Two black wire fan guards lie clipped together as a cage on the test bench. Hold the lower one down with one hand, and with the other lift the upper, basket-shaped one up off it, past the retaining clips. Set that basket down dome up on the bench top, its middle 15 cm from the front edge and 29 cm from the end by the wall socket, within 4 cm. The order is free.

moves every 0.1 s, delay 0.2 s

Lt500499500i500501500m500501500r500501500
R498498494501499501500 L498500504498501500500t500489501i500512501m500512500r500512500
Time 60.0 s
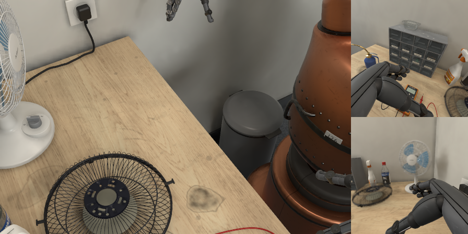C550 R507660464499554416403480488080t513490603i518589604m503590605r489590602e550570505 L547635321424558529526486596081t513510603i518411604m503411605r489410602e640556361

R493496484502498503500 L494502509495502500500i500514501r500512500
R487494471504497505500 L488504516491503501500t500486500i500513500m500512500r500512500
R482492459506495506500 L483506522487504501500t500488500i500511500m500512500r500512500
R480491453507495507500 L481508526485505501500t500487500i500512500m500512500r500512500
R480491453506495507500 L480509528484505501500t500493500i500505500m500511500r500511500
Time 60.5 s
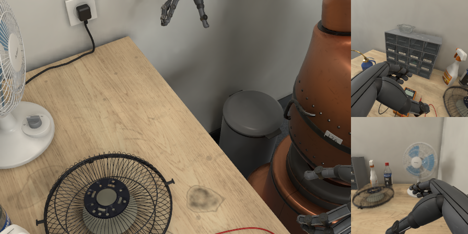C550 R502658455499558419405475483080t513490603i518589604m503590605r489590602e549569502 L543636326424560526530496595059t513497604i518426605m503424605r489423602e637556361

R480492453506495507500 L480510529484505502500t500495500i500505500m500505500r500505500
R480493452506495507500 L480511531484505502500t500497500m500503500r500503500
R480494452506495507500 L480512530484505501500t500496500i500504500
R480495452506495507500 L479512530485505501500t501484497i500510498m500505498
R480495452506496507500 L479513531485505501500t500495499i500504499m500502499
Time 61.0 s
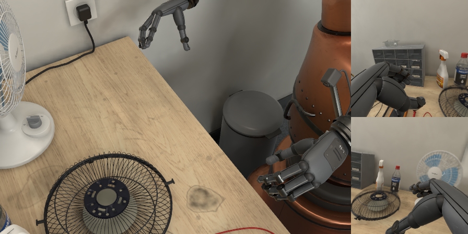C550 R491654429499567426411466469080t513490603i518589604m503590605r489590602e546568491 L532642342425564514538526589037t513486604i518436605m503436605r490435602e622558364

R480495451506496507500 L479513531484505501500t500502500i500497500m500499500
R480495453506495506500 L480513529485505502500i500494501m500498501
R479496452506495507500 L480513529485506502500
R479496452506495507500 L481513528485505501500
R480496451506495507500 L482512526484505501500
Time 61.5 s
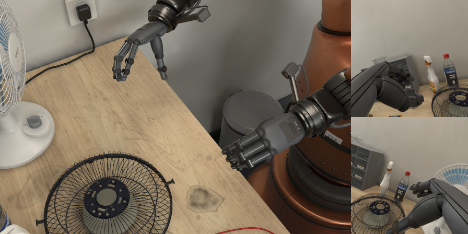C550 R478652399497576435420459456080t513490603i518589604m503590605r489590602e539573473 L520650360424565501546553571034t513483604i518437605m503437605r490436602e598566371

R480497453507495508500e490518472 L484512524484505502500
R480497453507495508500e489521473 L485511522485505502500
R480497451507494509500e489525471 L485510521485505501500
R480498451507494509500e490529469 L486509518485505501500
R479499453508493510500e497530459 L488508514484505501500
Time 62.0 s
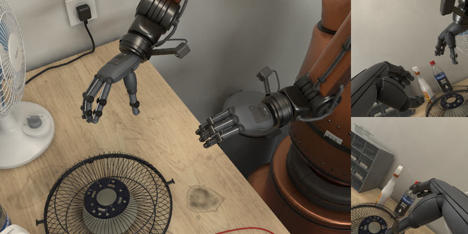C550 R467650375493583444431455443080t513490603i518589604m503590605r489590602e534581460 L511656371422562490550571550034t513484604i518437605m503437605r490436602e585575379

R479499456509493511500 L490506511484505501500
R484499462510493511500 L492505508486505501500
R489499472509493510500 L494503505488505501500
R494499483507494508500 L497501504491504501500e494507510
R497499492505496505500 L498500502493502501500
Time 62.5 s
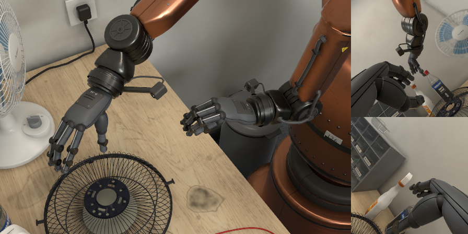C550 R457650351482589458450455426080t513490603i518589604m503590605r489590602e534601434 L505660378419555481552583521034t513484604i518437605m503437605r490436602e576583388

R498499497502498503500 L499500501496501501500
L500500500
R500500500
hold
hold
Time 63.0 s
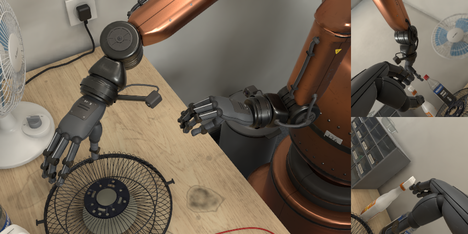C550 R455650348479590461456456422080t513490603i518589604m503590605r489590602e535605430 L504660378418553479551585514034t513484604i518437605m503437605r490436602e575585390

hold
Li500508500m500508500r500507500
Li501510500m500512499r499512500
Li500517495m500516493r500516495
Li500517494m501516492r501516494
Li499516493m501515491r502515493
Li499515491m501513490r502514491
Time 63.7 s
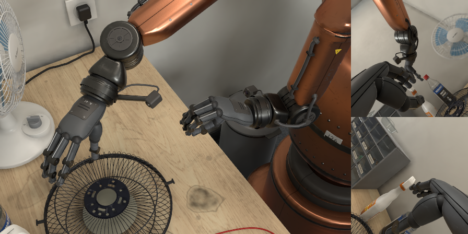C550 R455650348479590461456456422080t513490603i518589604m503590605r489590602e535605430 L504660378418553479551585514023t513484604i518448604m503448603r489447601e575585390

Li498513490m500512489r502513490
Li499509492m500511488r502512489
Li499506493m500510488r502510489
Li500503494m500508487r501509488
Li500502495m500505490r501508488
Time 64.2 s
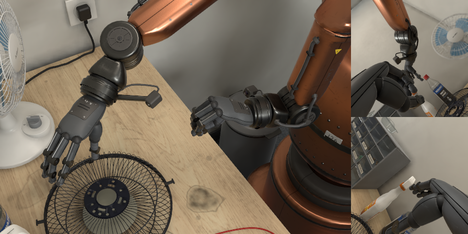C550 R455650348479590461456456422080t513490603i518589604m503590605r489590602e535605430 L504660378418553479551585514001t513484604i516471591m505470587r492470587e575585390

Li500501495m500502492r500505489
Ri501507497m500509499r499507497 Li500501495m500500494r500502492
Ri502509496m500517494r498517492 Li500501495m500499495r500500494
Rm500518494r497517492 Li500501494m500498495r500499495
Ri502507496m500517491r497516490 Li500500495m500498496r500499495
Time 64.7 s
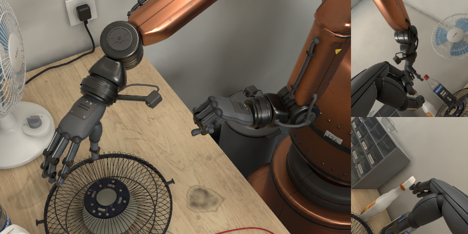C550 R455650348479590461456456422080t513490603i518590604m503592605r489591602e535605430 L504660378418553479551585514000t513484604i516475582m504477571r493480569e575585390

Ri501507496m500515492r498515488 Li500500495m500498496r500498495
Ri501507496m500512493r499512489 Li500500495m500498495r500498495
Ri501507496m501508495r499508492 Li500500495m500498495r500498496
Ri501507496m501507495r500504496 Li500499495m500497496r499498496
Ri501507495m500506495 Li500499495m500497496r499497496
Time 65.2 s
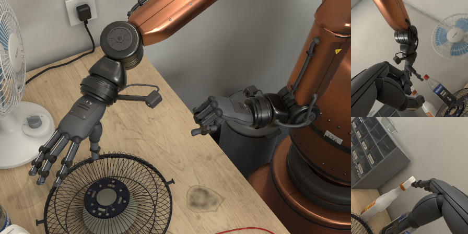C550 R455650348479590461456456422080t513489603i520600599m503619594r486618586e535605430 L504660378418553479551585514000t513484604i516475573m504474563r493478561e575585390

Ri501506495m500505495 Li500498495m500497496r500497496
Ri501506495m500504496 Li500498496m500497497r500497496
Ri500506495 Li500498496m500496497r500497496
Ri500506495 Li500498496m500496497r499497496
Ri500506495 Li500498496r499497497
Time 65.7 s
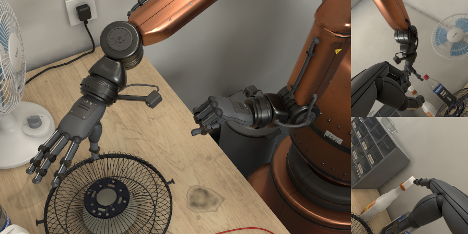C550 R455650348479590461456456422080t513489603i521607595m504628586r486622582e535605430 L504660378418553479551585514000t513484604i516473565m504470557r493474555e575585390

R500503500i501506494e500504500 L500503500i500498496m500499499r499497497e500504500
R500510500i501506494e500510500 L500510500i501498496e500510500
R500517500i501506494e500516500 L500517500i501497496e500517500
R500522500e500520501 L500522500i501497497e499521500
R501524501i501505494e499521501 L501523500i500497497e498523500
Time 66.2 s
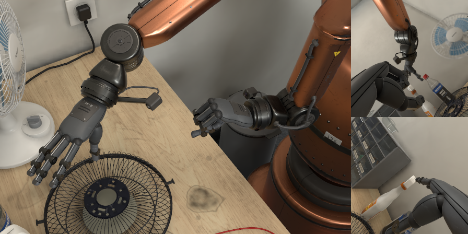C550 R455653348479590461456456422080t513489603i522613589m504629585r486622582e535609430 L504663378418553479551585514004t513484604i517470558m504466554r491469549e574589390

R501522501i501505494e500520501 L501522500i500497497e499522500
R500520500e500521500 L500521500e500522500
R500520500i500504495e500522500 L500520500e500521500
R500519500e500520500 L500519500e501519500
R500519500e500520500 L500519500e500520500
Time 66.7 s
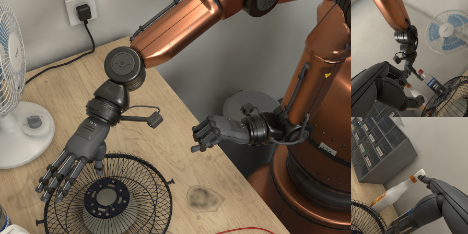C550 R456665348479590461456456422080t513489603i523619583m504629585r486622582e535619431 L505675378418553479551585514006t513484604i517465554m504466554r491469549e574600390

R501519500e500519500 L500519501e500519500
R500519500e500519500 L501518500e501519500
R500518500e500519500 L501518500e501518500
R501518500e500519500 L500518500e501518500
R500514500e501517500 L500515500e503516500
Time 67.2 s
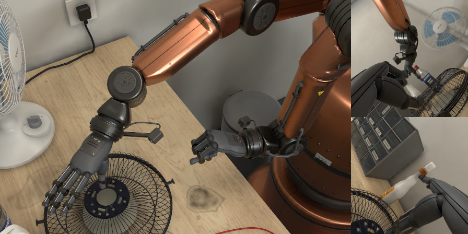C550 R455676348479590461456456422080t513489603i522620582m504629585r486622582e535630431 L504686378418553479551585514006t513484604i517465553m504466554r491469549e574610390

R500508500e501512499 L500508500e503509500
Re501504500 Le502503500
L501500501
hold
hold
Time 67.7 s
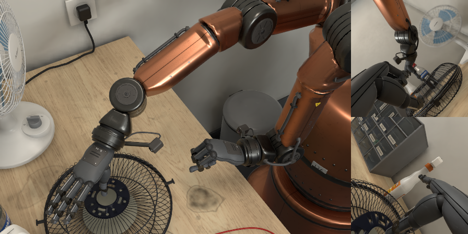C550 R455682348479590461456456422080t513489603i522621582m504629585r486622582e535638430 L504692378418553479551585514006t513484604i517465553m504466554r491469549e575617390

hold
R500500501 L499502499
R500503502 L498505499
R500513502 L497507499
R500523501 L496509498
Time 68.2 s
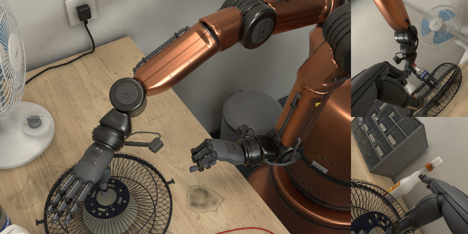C550 R455682348479590461456456422080t513489603i522621581m504629585r486622582e535638430 L504692378418553479551585514006t513484604i517465553m504466554r491469549e574617390

R500528500 L495510497
R500528500 L494509497
R501526500 L495507498
R500522500 L496506499
R500517500 L497505499
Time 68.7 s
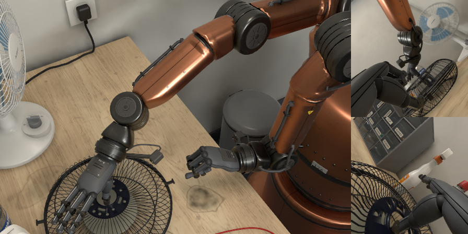C550 R455695349479590461456456422080t513489603i522621581m504629585r486622582e532644431 L502697377418553479551585514006t513484604i517465553m504466554r491469549e572622389

R501512500 L498503499
R501509501 L499501499
R500509500
hold
hold
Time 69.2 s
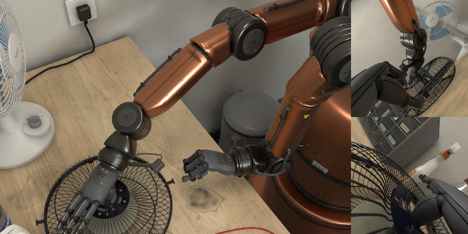C550 R456701349479590462456456422080t512491604i522621581m504629585r486622582e531648432 L500699376418553479551585514006t513484604i517465553m504466554r491469549e571625389

R499512499 L497502500
R499515499 L493503500
R499518499 L488504497
R499521499 L485503494
R499522499 L486502494
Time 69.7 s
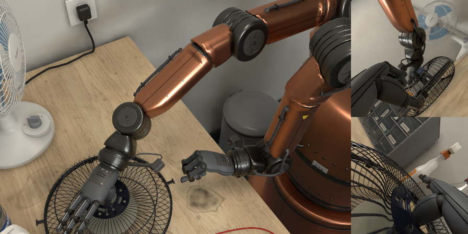C550 R456701349479590462455457422080t512491604i522621581m504629585r486622582e532648431 L498700376418553479551585514006t513484604i517465553m504466554r491469549e570626389

L488501495
L492499497
R498521497499499501500 L496496498
L498493498499500501500
L497491498499500503500
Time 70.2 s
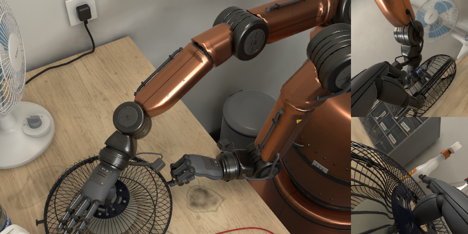C550 R456701350479590463455457422080t512493604i522621581m504629585r486622582e532648431 L493700374418553479551585514006t513484604i517465553m504466554r491469549e569628388

L496489498499500505500
L496488498499500505500t499495500
L496487498499500504500
L496487498499500504500
R499521497 L498495499
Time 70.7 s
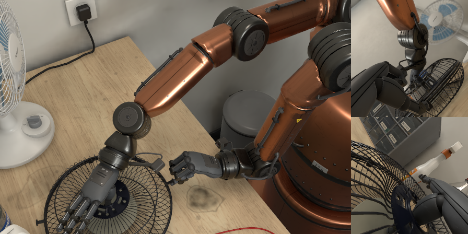C550 R456701350479591463455458421080t512493604i522621581m504629585r486622582e532648431 L492696373415548478546588512020t514498604i517465553m504466554r491469549e570627388

L498501499500500500500
hold
hold
R498516497 L497505499
R498511497 L496509498
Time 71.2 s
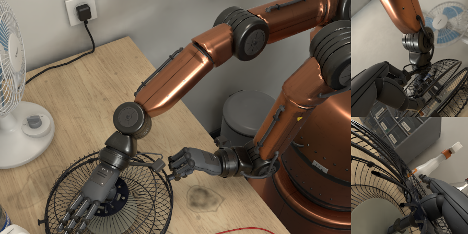C550 R456701350479591463455458421080t512493604i522621581m504629585r486622582e532648431 L492692373413544477542590511009t513488605i517465553m504466554r491469549e570626388

R498505497 L496511498500500498500
R498500497 L498511499501500497500
R499492498496498502500 L500507500
R500484498494497503500 L500502500500500499500
R502480500492493504500
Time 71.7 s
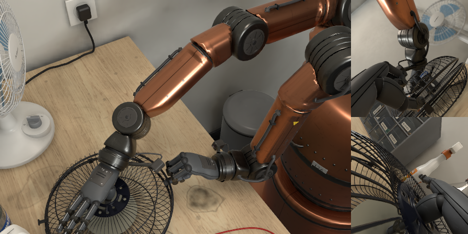C550 R456701349479591463456458421080t512492604i522621581m504629585r486622582e532647431 L490697373414546478544589512007t513485604i517465553m504466554r491469549e569629388

R504481501491490504500
R502488501494493503500
hold
hold
hold
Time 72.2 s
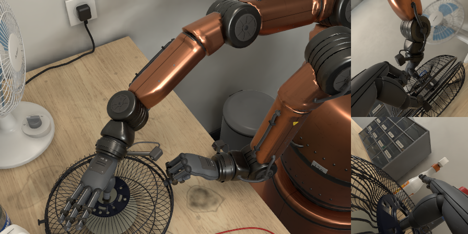C550 R457692349479584450468446422080t513490603i522621581m504629585r486622582e529645438 L490697373415547478545588512005t513483604i517465553m504466554r491469549e569628388

R502498501496495501500t500507501i498490510m500482514r502480516 L500501500
R503497501493491502500t500513501i495456524m500449520r504457521
R502498502492492502500
R502500501493494502500t500508500i498469511
R501500501496497501500t500505500i500482501m500487500r500487500
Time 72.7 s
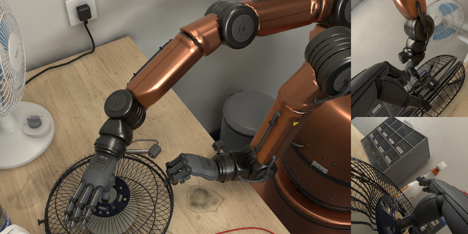C550 R457692349481581444474441423080t512495604i520607594m504609600r488602597e527648439 L491697373414547478545588512004t513483604i517465553m504466554r491469549e569629388

Ri500486500m500488500r500489500
Rt500502499i500487500m499488500r500489500
Rt500506499i500495500m499489500r500490500
Rt500510500i500496500m500495500r500495500
Rt500501500i499500500m501500500r500496500
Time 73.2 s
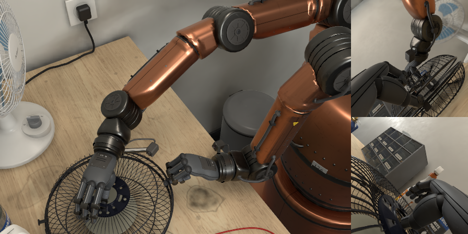C550 R458691349483577438480436426050t512505605i518566605m504570605r489570602e526651441 L491697373415547478545588512004t513482604i517465553m504466554r491469549e569629388

Rt501510499i500492499m500496499
Rt500504500i500497500m500495500r500496500
R501500501499500501500t500505500i500496500r500495500
R501501502498500501500t500498500i500497501m500496501r500495500
R501501503t500498500m500496500r500495500
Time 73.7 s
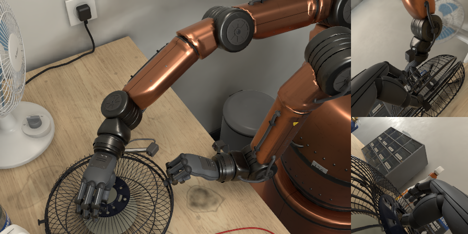C550 R458692349483577438479436426033t513515604i518559605m503562605r489563602e526651440 L491697373415547478545588512004t513482604i517465553m504466554r491469549e569629388

R501501503i500496500m500495500r500495500
R501500502i500494500m500495500r500495500
Rm500495500r500495500
R500500501i500495500m500495500r500495500
Ri500494500m500495500r500495500
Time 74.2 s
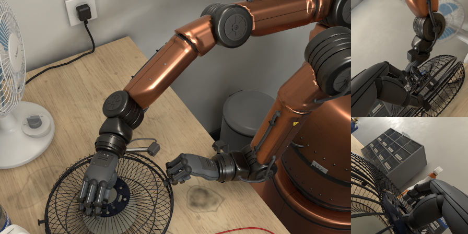C550 R459692350483576437480435427029t513514605i518555605m503555605r489555602e525650443 L491697373415547478545588512004t513482604i517465553m504466554r491469549e569629388

Ri500494500m500495500r500494500
Ri500494500m500495500r500494500
Ri500494500m500494500r500494500
Rm500494500r500495500
Rt500507500i500496499m500498499r500494500
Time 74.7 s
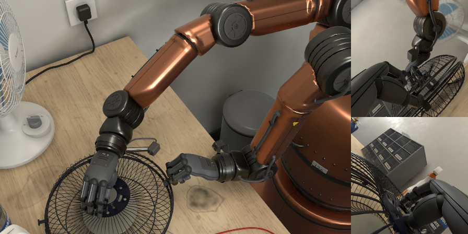C550 R458692350483576437480434427021t513513605i518546606m503549606r489547602e525650443 L491697373415547478545588512004t513482604i517465553m504466554r491469549e569629388

Rt500511499i499495498m500498498
hold
Rt501510498i500494498m500497499r501496499
Rt501511498
R500500500499500500500t501511498i500494498m500497500r501496498e501499498
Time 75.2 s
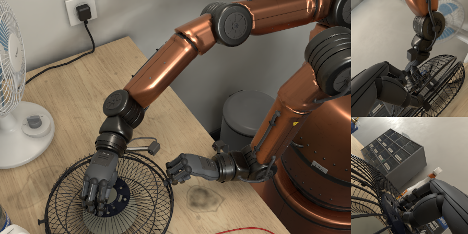C550 R459692350482575437480434427011t513519605i517541605m503544604r489542603e525650443 L491697373414547478545588512004t513482604i517465553m504466554r491469549e569629388

R500497500497500500500t501512498
R497491502495500501500t500513497i499494497m500498499
R494486506494500501500t500514497r500499500
R492483510494500501500t501516496i498491496m500496499r500499499
R491482513495500501500i498492496
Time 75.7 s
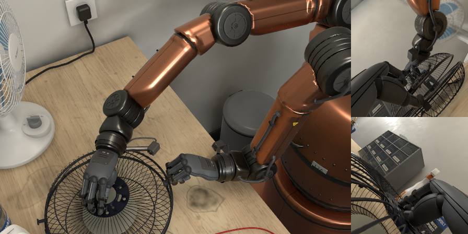C550 R458690351482572433481431430006t513521604i518539604m503541604r490538602e525650444 L490697373414547478545588512004t513482604i517465553m504466554r491469549e569629388

R492483514497500501500t501518495i498491496m501495499r500498499
R495486513498500501500t501520494r500499500
R497491509t502521494m501496498
R499496504499500500500t502522493i501493497
Rm500495497r500499500 L500500500
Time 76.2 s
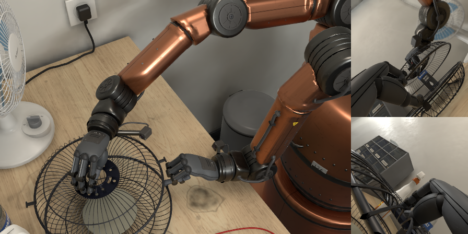C550 R454682357480566428483425436004t513521605i515536603m504539605r490537601e523647449 L490697373415547478545588512004t513482604i517465553m504466554r491469549e569629388

Rt501522493
hold
R501498508 L505498500500501499500
R502497519501501500500 L513496500501503497500
R503495532500503500500 L520490497501506494500
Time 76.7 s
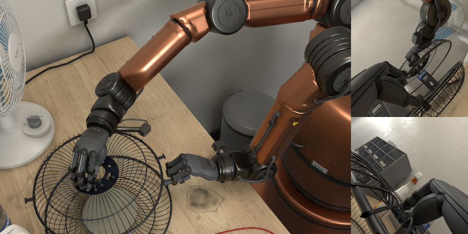C550 R454681358480565427483424437004t513521605i515536603m504539604r490536601e523646451 L491697373415547478546588512004t513482604i517465553m504466554r491469549e570628388

R505495543500504500500 L525483491501507492500
R506497549500503500500 L525479485501507492500
R506498549500503500500 L521477481501507492500
R505500549501503500500e506479533 L516476477501507492500e526470487
R506501550501503500500i501494498m500495497e507481531 L513474474501506493500
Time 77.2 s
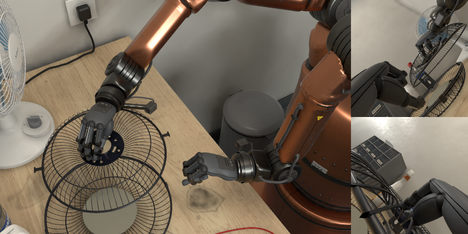C550 R455680377476565428479424438004t512521605i515536603m504539604r490536601e522635468 L501691369419557487556582508007t513485604i517465553m504466554r491469549e577616383

R506503549500504500500e508485530 L510474474501506494500
R505505549500504500500 L508474474501505495500
R504510548500503500500 L506475476500504495500
R504514546 L504479480500503496500
R504522538 L502484484500503497500
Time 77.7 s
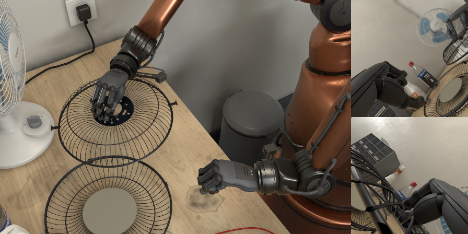C550 R458682407470565431475424440003t512521605i515536603m503539604r490536601e527625488 L508676354426567498567574502006t512485604i517465553m504466554r491469549e595600374

R503529527 L501487488500502498500
R501530514 L501492493
R500527506t500523492
R501520502
R501513501
